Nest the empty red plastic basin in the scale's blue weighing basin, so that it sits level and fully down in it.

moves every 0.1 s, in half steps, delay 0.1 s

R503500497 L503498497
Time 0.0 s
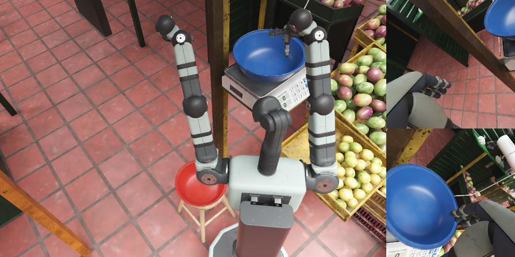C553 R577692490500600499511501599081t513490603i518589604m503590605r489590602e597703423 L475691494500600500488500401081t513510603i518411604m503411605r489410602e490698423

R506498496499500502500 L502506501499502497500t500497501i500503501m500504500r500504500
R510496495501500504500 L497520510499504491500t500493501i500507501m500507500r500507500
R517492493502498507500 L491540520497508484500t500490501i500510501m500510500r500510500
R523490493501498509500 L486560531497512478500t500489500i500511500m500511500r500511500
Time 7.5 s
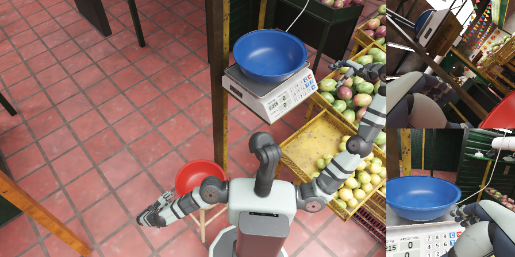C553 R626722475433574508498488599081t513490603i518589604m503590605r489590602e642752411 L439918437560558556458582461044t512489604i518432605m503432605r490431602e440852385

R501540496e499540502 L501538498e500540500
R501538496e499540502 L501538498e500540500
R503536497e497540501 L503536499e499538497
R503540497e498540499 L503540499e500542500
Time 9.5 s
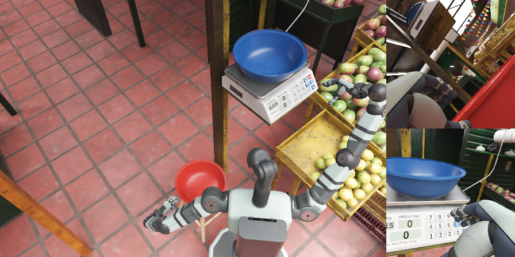C553 R626745475433574508498488599081t513490603i518589604m503590605r489590602e640778413 L443944443560557556458582461036t512485604i518436605m504436605r490436602e440879385

L533520536502500501500t501484497i500509498m500504499
L527518528t500499500i500501500m500502500
L521516519t501492499i500506499m500503500r500501500
L517512514t500507502i500497501m500500501
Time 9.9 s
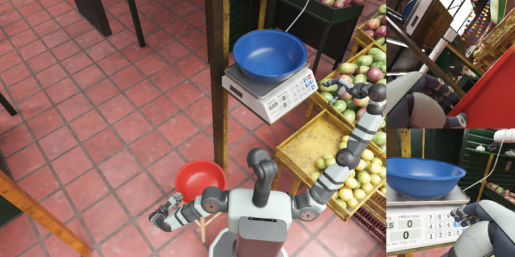C553 R626745475433574508498488599081t513490603i518589604m503590605r489590602e640778413 L450949451560557556458582461025t513478603i518441605m504439605r490438602e442884389

L513508511
L508504507m500499500
Li500498500
hold
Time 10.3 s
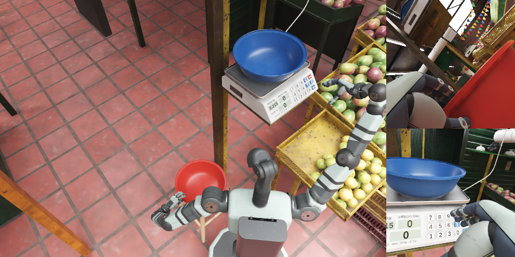C553 R626745475433574508498488599081t513490603i518589604m503590605r489590602e640778413 L451950453560557556458582461031t513483605i518439605m504439605r490438602e443885391

hold
L506500502
L510500508t500496499i500501500m500502500r500502500
L508500507t500493499i500505500m500505500r500505500
Lr500505500
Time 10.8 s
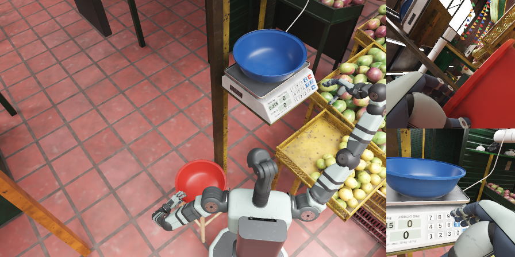C553 R626745475433574508498488599081t513490603i518589604m503590605r489590602e640778413 L453951454560557556458582461029t513481605i518439605m504440605r490439602e443885391

Lt500496500i500505500m500505500r500505500
Lt500497500i500505500m500505500r500505500
Li500505500m500505500r500505500
Lt500497500i500505500m500505500r500505500
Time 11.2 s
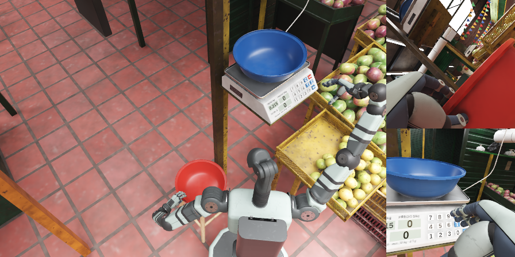C553 R626745475433574508498488599081t513490603i518589604m503590605r489590602e640778413 L453951454560557556458582461017t513476604i518446605m504446605r490446602e443885391

Lt500497500i500505500m500505500r500505500
Lt500496500i500505500m500505500r500505500
Lt500496500i500505500m500505500r500505500
Lt500501500i500505500m500505500r500505500
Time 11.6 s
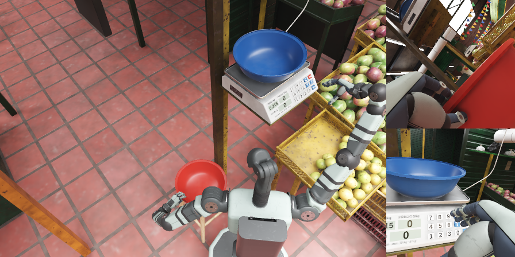C553 R626745475433574508498488599081t513490603i518589604m503590605r489590602e640778413 L453951454560557556458582461008t513473604i518452605m504453605r490452602e443885391

Li500505500m500505500r500506500
Lt500493498i500505499m500501499r500502499
Lt502477492i499511495m500505497r501505498
Lt504464481i498517489m500508494r501507497
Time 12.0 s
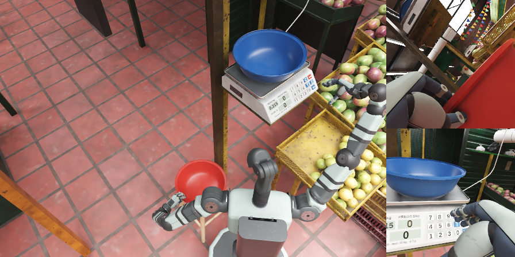C553 R626745475433574508498488599081t513490603i518589604m503590605r489590602e640778413 L453951454560557556458582461002t513471604i518457605m504456605r489454603e443885391

L501498498t506463478i498519488m501510494r501508496
L501496498i498520488m501512493r501509496
L501484498t505467480
L501472498i498521488
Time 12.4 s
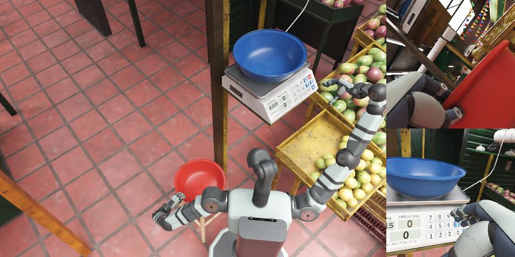C553 R626745475433574508498488599081t513490603i518589604m503590605r489590602e640778413 L453950454560557556458582461000t513467603i518457604m506456604r489455602e443885390

L501458498501500498500
L503450499
L501452498503500497500t504467480i498523487
L501462498
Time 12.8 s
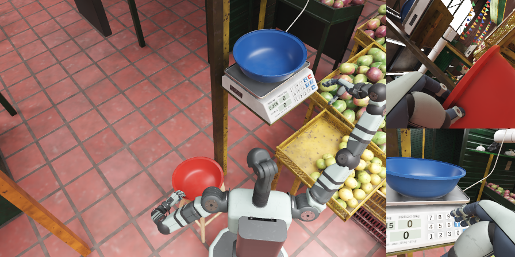C553 R626745475433574508498488599081t513490603i518589604m503590605r489590602e640778412 L453941454560557556458582461000t514467603i517456605m505457604r490458601e439878383

L501478498
hold
hold
L501498498503500497500
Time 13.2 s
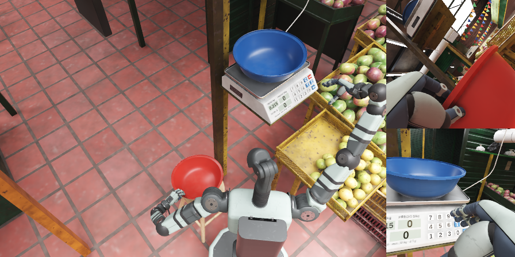C553 R626745475433574508498488599081t513490603i518589604m503590605r489590602e640778413 L453938454560557556458582461000t515467603i518456605m505457604r490458601e439876381

hold
L503498499t503467480i498523486r501504498
hold
hold
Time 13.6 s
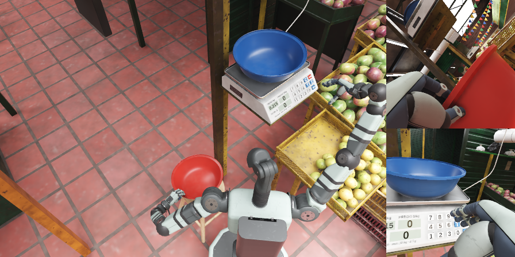C553 R626745475433574508498488599081t513490603i518589604m503590605r489590602e640778413 L453938454561556556459583461000t515467603i518456605m505457604r490458601e439877382

R501498496 L500494500
R501492496e500492500 L501488498e500492500
R503484497e502484501 L501482498e500484500
R503474497e502474501 L501474498e502476501
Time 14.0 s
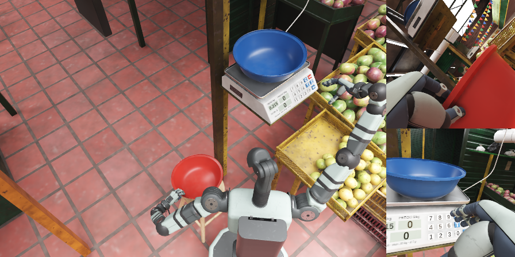C553 R626743475433574508498488599081t513490603i518589604m503590605r489590602e640776413 L453936454561556556459583461000t515467603i517456605m505457604r490458601e439875381

R503466497e500466500 L501464498e502468501
R503458499e497460503 L501456498e501462498
R503452497e490458511 L501450498e499458496
R501448496e484458518 L501446498t502467480i498524486r500503499e500454494
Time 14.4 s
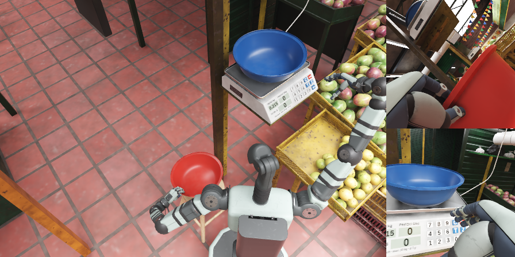C553 R626736475433574508498488599081t513490603i518589604m503590605r489590602e640770413 L453929454561556556459583461000t515467603i517456605m505457604r490458601e439869381

R501452498e487458513 L501450498e499456496
R501456498e494458504 L503456499e501460498
R503458497e499460502 L503458499r501504498e502462501
R504458495e499460502 L503456499e502462501
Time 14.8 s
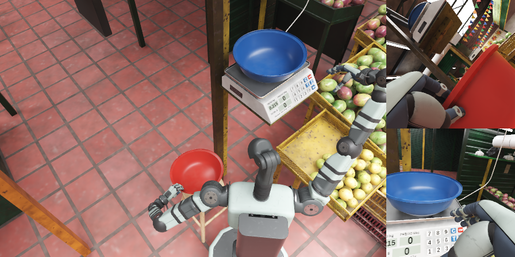C553 R626726475433574508498488599081t513490603i518589604m503590605r489590602e637761415 L453919454560556556459583461000t515467603i518456605m505457604r490458602e438859380

R503460497e503460497 L501458498e502462501
R501460498e503460499 L501458498e502462501
R501460496e503460499 L501458498e502462501
R503458497e497460503 L501456498e501460498
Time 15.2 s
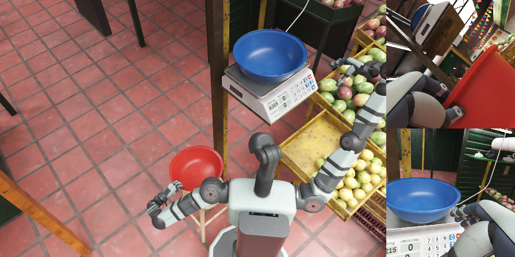C553 R626717475433574508498488599081t513490603i518589604m503590605r489590602e638752415 L453910454560556556459583461000t515467603i518456605m505457604r490458602e438850381

R503458497e497460503 L501456498t501468481r500504498e501462498
R501460496e502460501 L501458498e502462501
R501458496e502460501 L503458499e503462499
R503458497e503458499 L503456499e502460501
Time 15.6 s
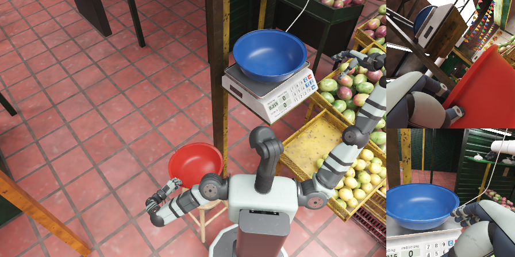C553 R626707475433574508498488599081t513490603i518589604m503590605r489590602e637741415 L453900454560556556459583461000t514467603i518456605m505457604r490458602e439839381

R503458497e500458500 L501454498e501460498
R504460495e503460499 L501458498e502462501
R501458496e500460500 L501458498e502462501
R503458497e499460504 L501456498e501460498
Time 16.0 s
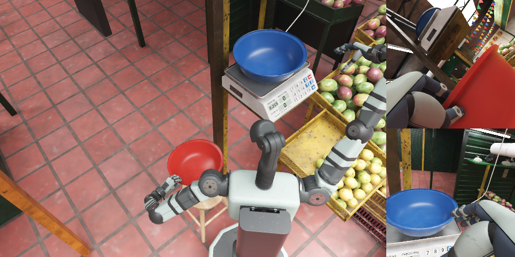C553 R626699475433574508498488599081t513490603i518589604m503590605r489590602e638734415 L453892454560556556459583461000t514467603i518456605m505457604r490458602e439832381

R503460497e503460499 L501458498e502462501
R501460496e500460500 L503456499e503462499
R502458494e499460502 L503456497e501462498
R501458496e499460502 L501456496e501460498
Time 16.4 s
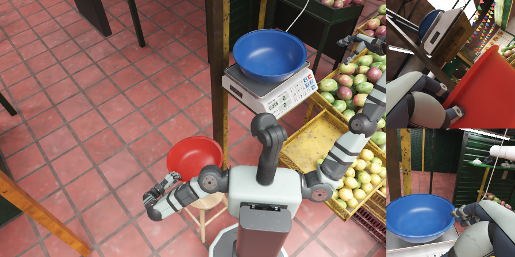C553 R626690475433574508498488599081t513490603i518589604m503590605r489590602e638725415 L453883454560556556459583462000t514467603i518456605m505457604r490458602e438823381

R503460497e503460499 L501458498e502462501
R503460497e503460499 L501458498e502462501
R503460497e503460499 L501458498e502462501
R503462497e505460497 L503460499e502462501
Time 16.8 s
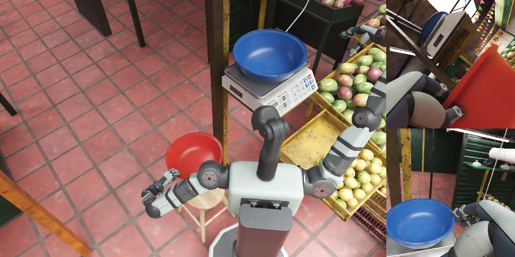C553 R626681475433574508498488599081t513490603i518589604m503590605r489590602e638716415 L453874454560556556459583461000t514467603i518456605m505457604r490458602e439814381

R504466495e512462489 L503464499e503466503
R502472494e518464485 L501470498e504472506
R502482494e511476491 L501480496e503482505
R503492497e503490499 Lt500468481m499511493
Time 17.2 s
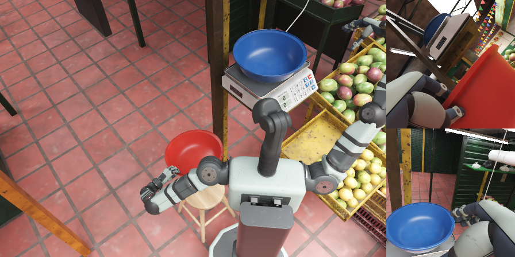C553 R626674475433574508498488599081t513490603i518589604m503590605r489590602e640708413 L453867454560556556459583462000t514467603i518456605m505457604r490458602e439806381

L501494498
hold
L501496498m500510494r501505498
hold
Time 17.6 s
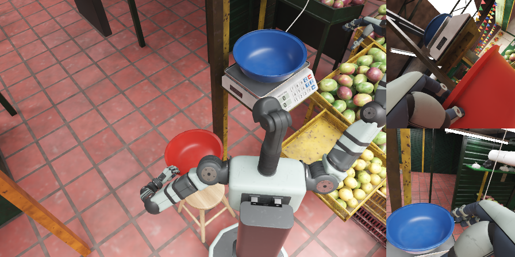C553 R626674475433574508498488599081t513490603i518589604m503590605r489590602e640707412 L453867454561556556459583461000t514467603i518456605m504457604r490458602e439805382

hold
L506486502m498512492
L510472508503502499500
L515454513504504499500
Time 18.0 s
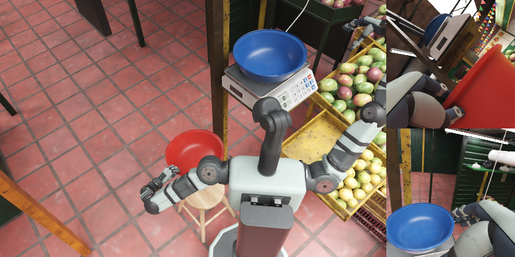C553 R626674475433574508498488599081t513490603i518589604m503590605r489590602e640707412 L453865454561556556459583462000t514467603i518456605m505457604r490457602e439805381

L520438517504506499500m500511493
L523418520504508501500m500510494e485458481
L521402519504508501500e487454477
L518394516504508499500e488452477
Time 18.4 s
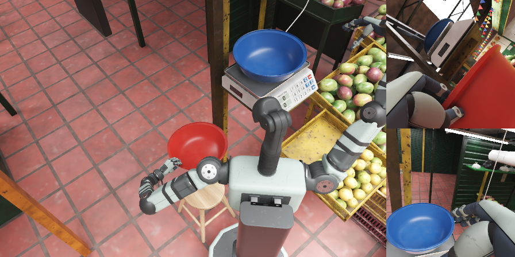C553 R626674475433574508498488599081t513490603i518589604m503590605r489590602e641707412 L458848460563556554455583465000t514467603i518456605m506457604r490457602e435795377

L513390513504510499500m499512492r501506497e490454478
L508390507504510499500e495458477
L506390502505508497500e500464475
L504388499505508497500m501510494e501468477
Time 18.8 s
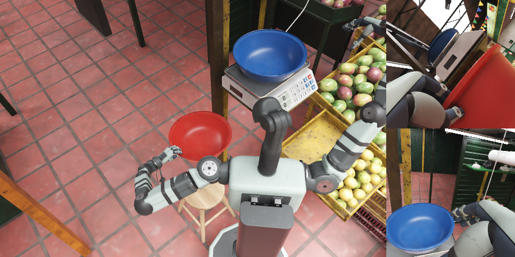C553 R626674475433574508498488599081t513490603i518589604m503590605r489590602e641707412 L460825462566556550453583469000t513467603i518456605m503457604r490458602e433784372

L501388496507508498500m502508495e502478480
L498388493507508498500e507484477
L499390491504508499500e506492483
L497390489504508499500m499512493e507496485
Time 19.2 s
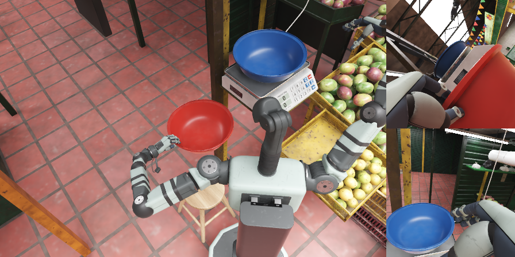C553 R626674475433574508498488599081t513490603i518589604m503590605r489590602e640707413 L460801461569555547451583474000t513467603i518456605m506457604r490457602e434779367

L496390486505508497500m498513492e505504491
L497392484505506497500e502506494
L497392482505508497500e499506502
L497390482505508497500m500511494e497508510
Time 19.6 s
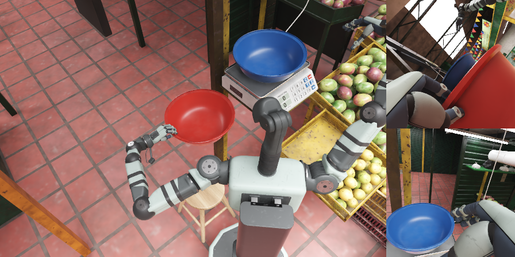C553 R626674475433574508498488599081t513490603i518589604m503590605r489590602e640707413 L459780458571555545449583478000t513467603i518456605m504457604r490457602e435779365

L498390480505506497500e493510515
L500392479505506497500e489508522
L503392478505508497500m501509494e484504530
L507394479503508497500e484502537
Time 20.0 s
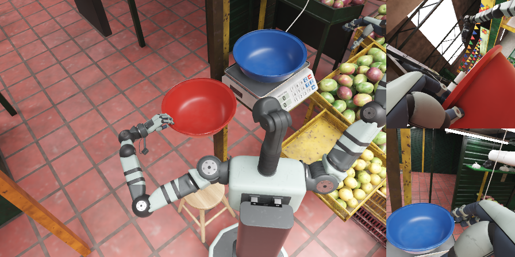C553 R626674475433574508498488599081t513490603i518589604m503590605r489590602e640707412 L458757454573554542448584483000t513467603i518456605m503457605r490457602e434779368

L509394480503506497500e480496542
L513392479505506497500e481488544
L518392478505506497500t501468482i498524485m502508495e480480550
L525394481505506497500e482470557
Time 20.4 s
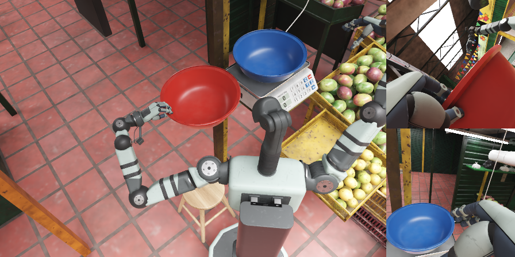C553 R626674475433574508498488599081t513490603i518589604m503590605r489590602e640707413 L461734450576553539448584487000t513467603i518456605m502457604r490457602e430776377

Re497502503 L532396485503506497500e483462560
L540398492503506497500e484460562
L549404499504506495500m501510495
L547424503
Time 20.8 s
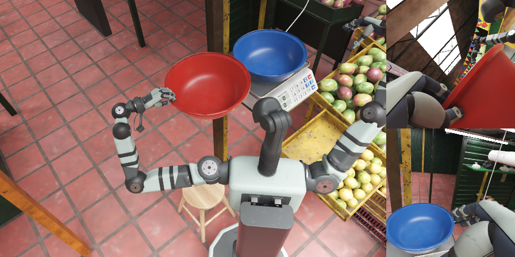C553 R626674475433574508498488599081t513490603i518589604m503590605r489590602e640707413 L468712448578552535447585491000t513467603i517456605m503457604r490457603e427768389

L538448506502502494500e500478565
L534462507503502497500m503508495e503480583
L534468505e508472572
L537468508e508470553
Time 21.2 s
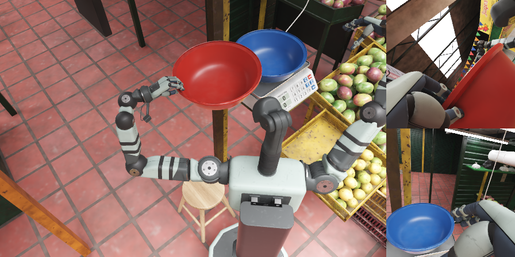C553 R626674475433574508498488599081t513490603i518589604m503590605r489590602e640707413 L477701450579551534449585492000t512467603i517456605m502457605r490457603e426762405

L554464522501502498500t501469482m501510494e512470548
L577462535e514464547
L591468544502502501500m501511493e516462541
L594478554e517466537
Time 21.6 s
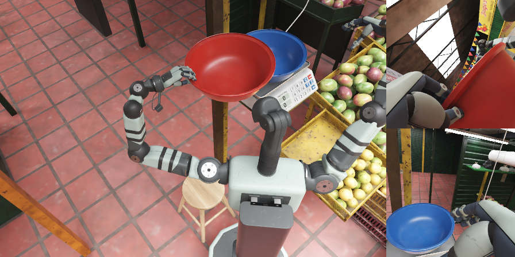C553 R626674475433574508498488599081t513490603i518589604m503590605r489590602e640707413 L490695456579552533448585492000t512467603i517456605m503457605r490456603e429755416

L590486559500500500500e520466536
L585494561500500500500t502469482m503509494
L580500564502500501500
L578506570500500500500
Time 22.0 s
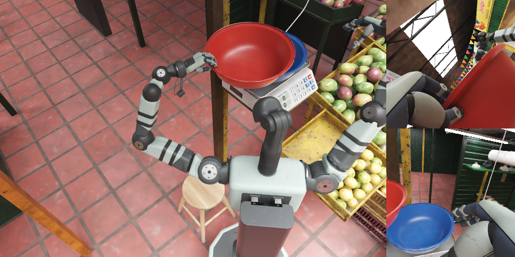C553 R626674475433574508498488599081t513490603i518589604m503590605r489590602e640707413 L510693470578554532445583492000t512467603i517456605m504457605r490456603e434747425

L575510573499498502500m498513492
L572514576501498503500i498523486m497514491r501508496
L568518577501498503500
L563522579499498504500m499512492e549482556
